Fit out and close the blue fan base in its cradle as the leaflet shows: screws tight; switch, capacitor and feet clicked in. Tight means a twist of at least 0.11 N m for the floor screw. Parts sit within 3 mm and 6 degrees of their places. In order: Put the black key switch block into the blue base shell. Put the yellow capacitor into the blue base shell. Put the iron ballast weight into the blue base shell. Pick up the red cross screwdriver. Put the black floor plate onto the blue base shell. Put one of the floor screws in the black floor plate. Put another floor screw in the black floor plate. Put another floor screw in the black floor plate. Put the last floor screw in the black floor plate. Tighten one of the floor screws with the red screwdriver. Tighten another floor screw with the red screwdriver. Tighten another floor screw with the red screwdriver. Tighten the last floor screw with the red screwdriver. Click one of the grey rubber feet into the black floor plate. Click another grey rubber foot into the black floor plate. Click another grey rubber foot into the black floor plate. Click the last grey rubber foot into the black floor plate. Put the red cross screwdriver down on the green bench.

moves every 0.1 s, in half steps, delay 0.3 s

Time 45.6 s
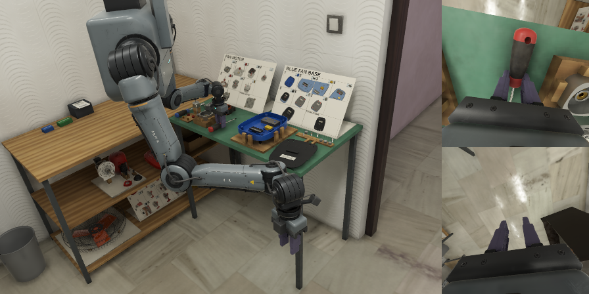C530 R527707442500600500558500418032e450654476 L474729698500600501433500574027e426657631

L448444457530504485500e381488424
L464454440528514483500
L485460424524526484500
L515472407517540488500
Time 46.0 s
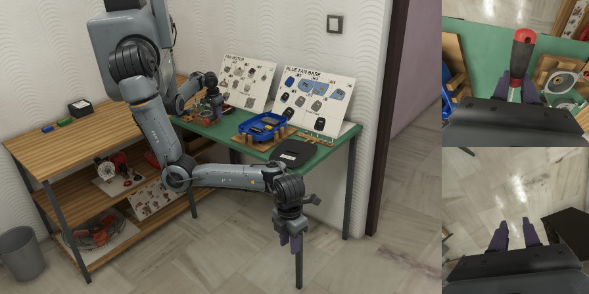C530 R527707442500600500558500418032e450654476 L468713692508599515433494574027e416657613

L536484399509550491500
L548490400505556494500
L552492401502558498500
L550494400502556498500
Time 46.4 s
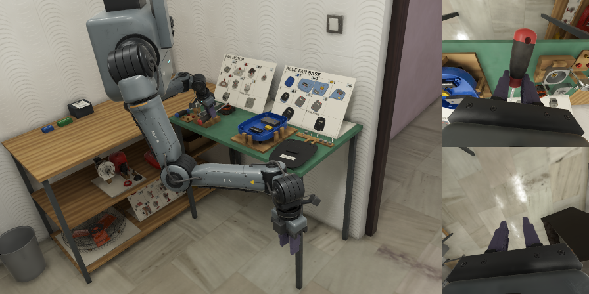C530 R527707442500600500558500418032e450654476 L466705675522594526451487586027e385646608

L550494398502556498500
L548496398502556498500
L550494400502556498500
L548494400502556498500
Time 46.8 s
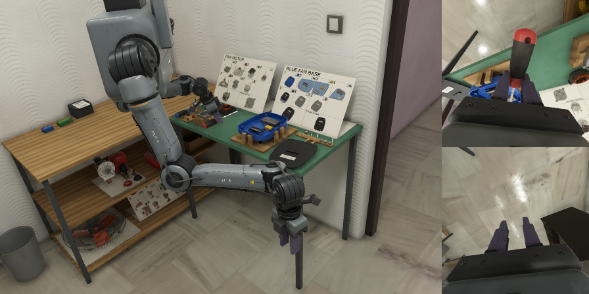C530 R527707442500600500558500418032e450654476 L477704653533593517491486599027e378641612

L548494398502556498500
L546496400502554498500
L543496406502552500500
L536496421500544500500
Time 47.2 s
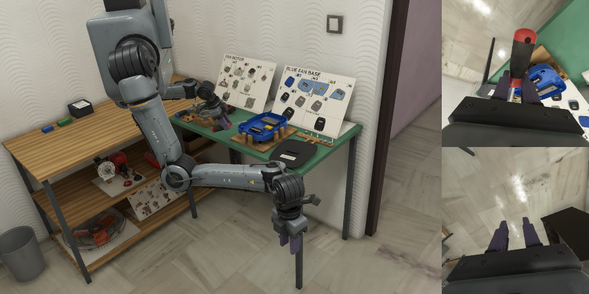C530 R527707442500600500558500418032e450654476 L488703631538592503533483593027e380643621

L528496440500534498500
L515498465500520500500
hold
L500500498
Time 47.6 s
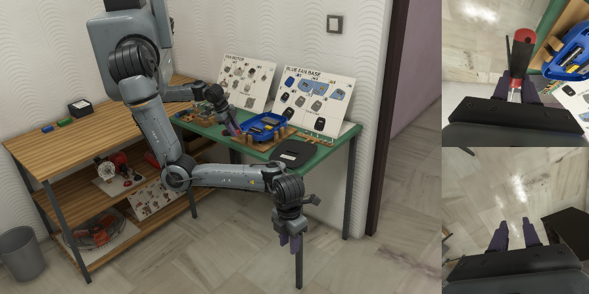C530 R527707442500600500558500418032e450654476 L497702612538592491563482575027e390648624

hold
hold
B500500502
B500500507
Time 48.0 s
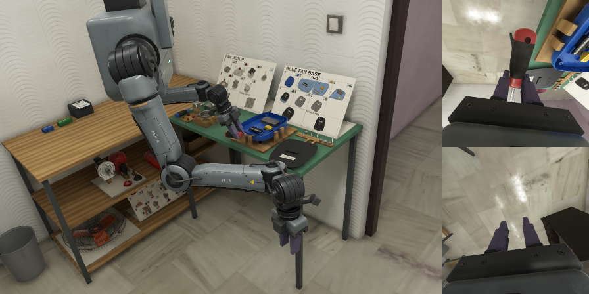C530 R527707442500600500558500418032e450654476 L498702609537592489568482571027e392649622

B500499513
B500499519
B500498526
B500498532
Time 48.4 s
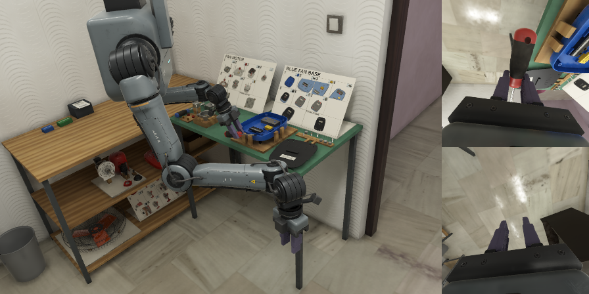C530 R528707444500600500559500419032e451654476 L497702610537592489567482572027e391649622

B500498537
B500498543
B500497549
B500497553
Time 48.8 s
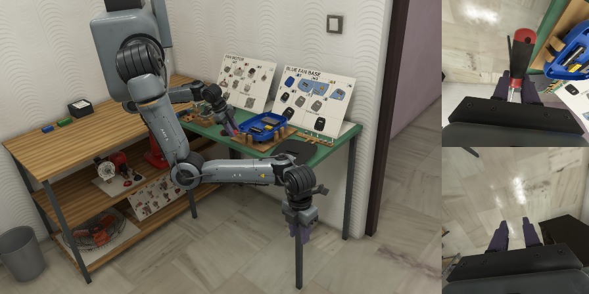C530 R539707454500600500567500425032e459654479 L491702617538592493559482579027e384649618

B500497558
B500497563
B500496567
B500496570
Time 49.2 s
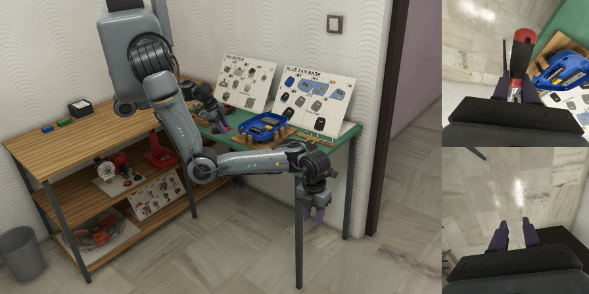C530 R551707470500600500576500435032e467654483 L482702625538592498548482586027e377649612

B500496573
B501496576
B501495579
B500495581
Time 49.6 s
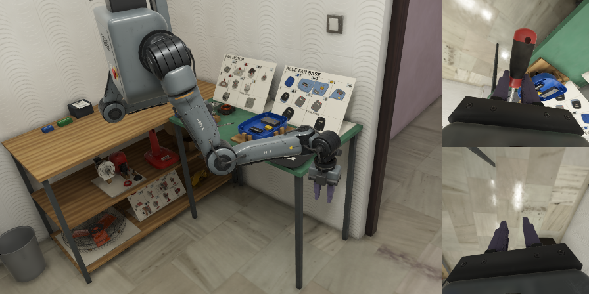C530 R567707502500600500589500455032e484654496 L463702636538592507526482595027e363649597

B500495582
B500495583
B500496584
B500496584
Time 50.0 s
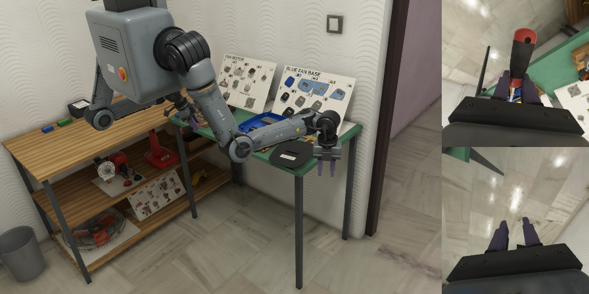C530 R576707538500600500598500478032e497654512 L442702642535592516502482598027e355649580

B501495584
B501495583
B500495582
B500496580
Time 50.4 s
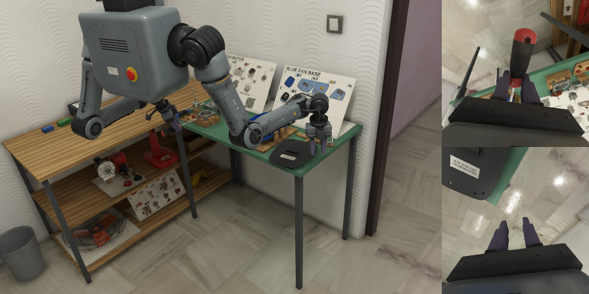C530 R574707577500600500600500504032e505654531 L419702643529592525477482596027e350649561

B500496578
B500496575
B500496572
B500496569
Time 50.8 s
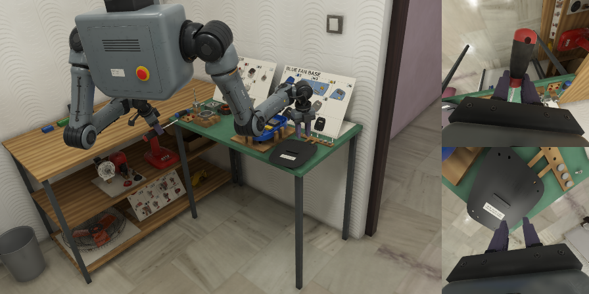C530 R564707612500600500596500528032e508654551 L397702639522592531454482587027e350649542

B500496565
B500496561
B500497556
B500497551
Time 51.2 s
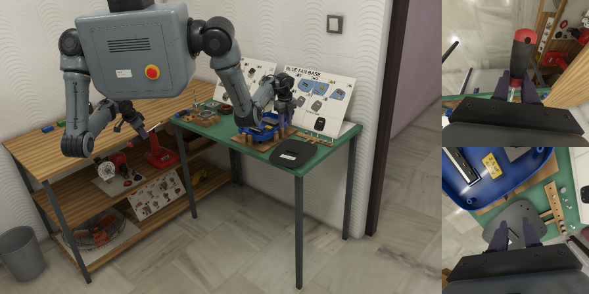C530 R549707640500600500588500548032e507654568 L380702630515592535437482575027e355649526

B500497546
B500498541
B500498535
B500498529
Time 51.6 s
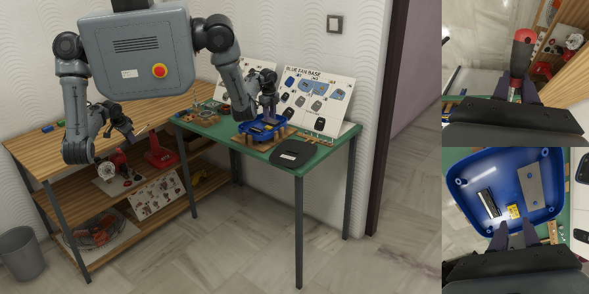C530 R533707658500600500579500561032e504654580 L368702622509592537425482564027e360649515

B500499523
B500499517
B500499510
B500500504
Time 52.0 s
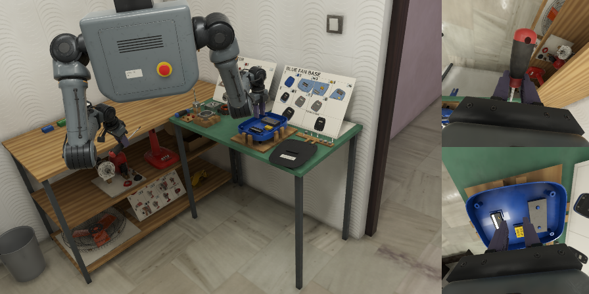C530 R523707668500600500573500568032e501654587 L362702616506592538420482557027e364649509

hold
hold
hold
hold
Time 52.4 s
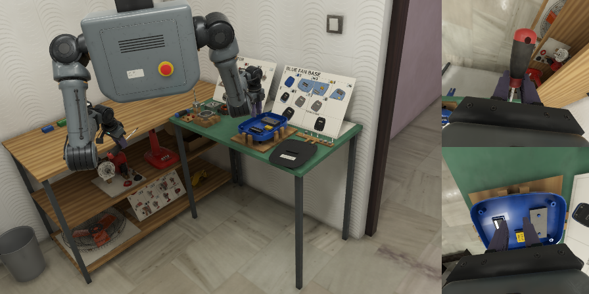C530 R521707670500600500572500570032e500654589 L361702615505592538419482555027e365649508

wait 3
B499501499
B498505496
B497506495
hold
hold
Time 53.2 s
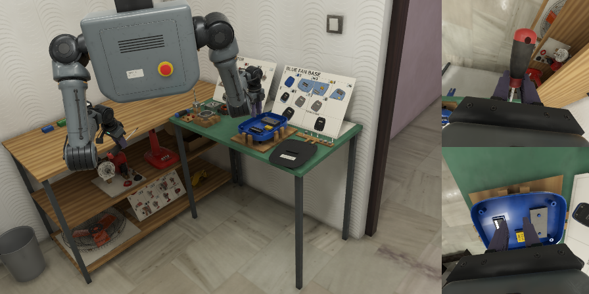C530 R521707669500600500572500569032e499654588 L361702615505592538419482556027e364649507

hold
hold
hold
hold
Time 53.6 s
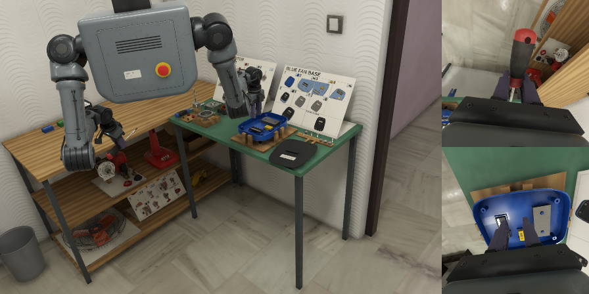C530 R521707668500600500572500569032e499654587 L360702614506592538419482556027e363649507

hold
R514502477500498500500
R531504451500496500500
R545506426500494500500
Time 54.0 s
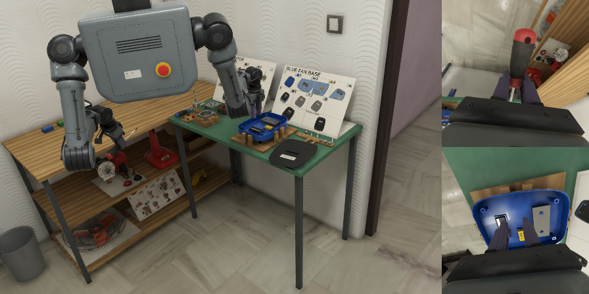C530 R521707668500600500572500569032e499654587 L360702614506592538419482556027e363649507

R552506417500492500500
R555506411500492500500
R557506409500492500500
R557506409500492500500
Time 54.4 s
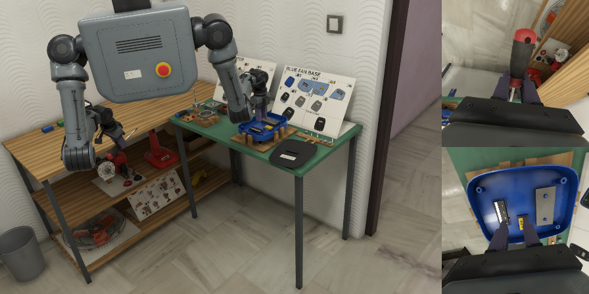C530 R530708653500600500569500572032e501656575 L360702614506592538419482556027e363649507

R557506411498492500500
R555508411498492500500
R557508411500490500500
R557510411500490500500
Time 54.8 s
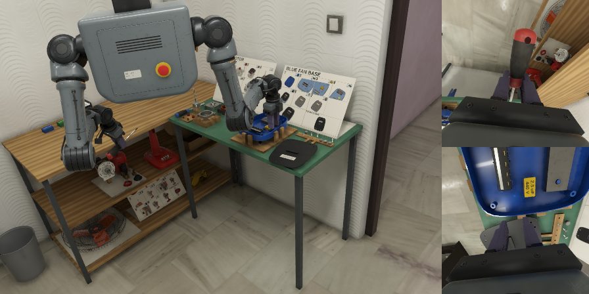C530 R541709636500600501565500576032e499657564 L360702614506592538419482556027e363649507

R552516417500492498500
R536540445
R515560475
R500556496498500500500
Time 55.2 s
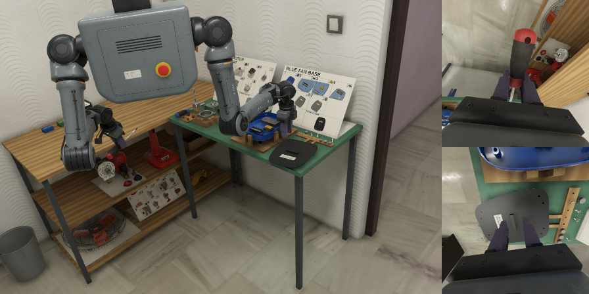C530 R555711614500600501559499581032e491658557 L360702614506592538419482556027e363649507

R498540502
R502520502
hold
hold
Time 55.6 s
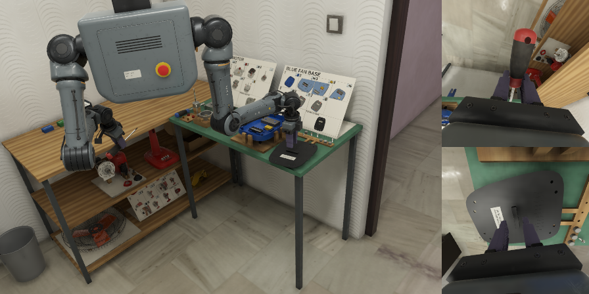C530 R556723611500600500559500581032e485658564 L360701614505592538419482556027e363649507

hold
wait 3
R502516498
R502532498
R500534500
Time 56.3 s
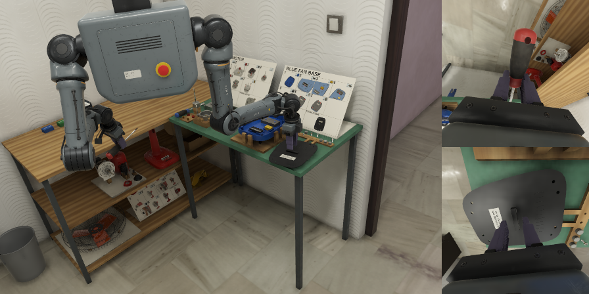C530 R557723611500600500559500581032e485658565 L360702614506592538419482556027e363649507

R498526500
R500514500
hold
hold
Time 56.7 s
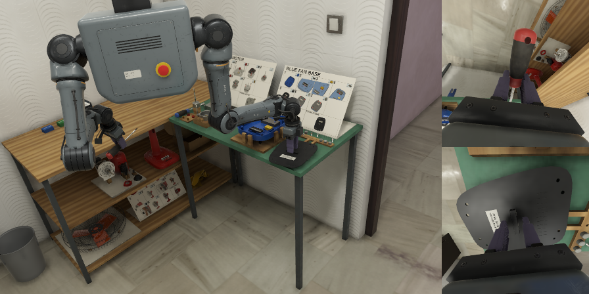C530 R557729611500600500559500581032e483658570 L360702614505592538419482556027e363649507

R500500500500500500468
R500500500
hold
hold
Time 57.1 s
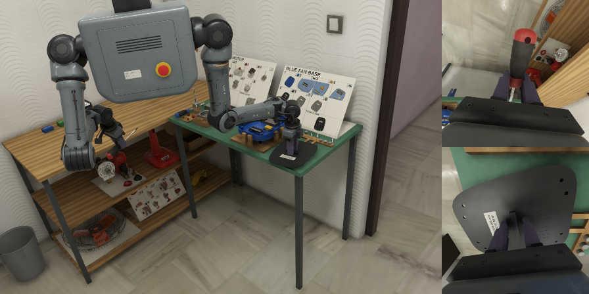C530 R557730611500600500559500581032e483658570 L360702614506592538419482556027e363649507

hold
hold
hold
hold
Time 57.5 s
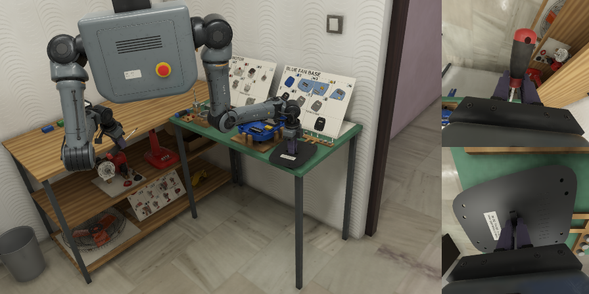C530 R557730611500600500559500581011e483658570 L360702614506592538419482556027e363649507

R500472500
R500444500500498500500
R502422502500494500500
R497412510500484500500
R483430532500450500500
R471460551500416502500
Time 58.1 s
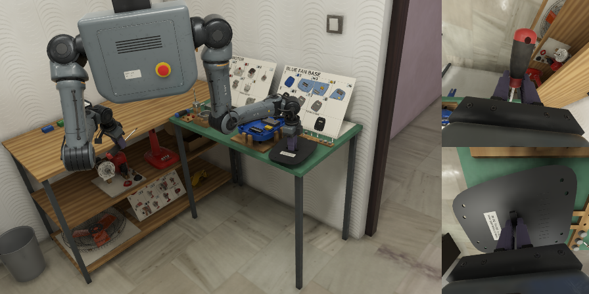C530 R557722611500600500558500582011e487658562 L360702614506592538419482556027e363649507

R466482563502402502500
R467494565502400500500
R468498563502400500500
R468498563500400500500
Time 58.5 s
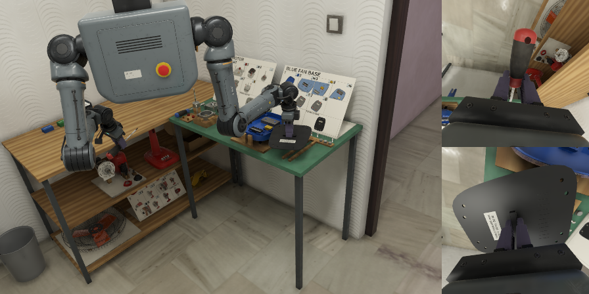C530 R553710619500600500516500599011e491658557 L360702614505592538419482556027e363649507

R466500563500400500500
R468500563502400500500
R468498563502400500500
R466498563500400500500
